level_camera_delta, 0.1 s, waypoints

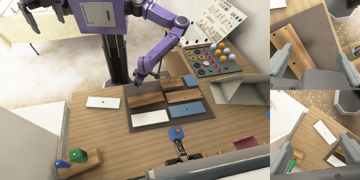R -332 258 482, -18 98 3, 57 8 82, 94. L 9 652 499, -17 96 21, 41 -13 91, 93. Base. Camera 799, -1 83 56, 100 2 0

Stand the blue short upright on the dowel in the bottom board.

R500500500500501500500 L553498519505515506501 B500500500
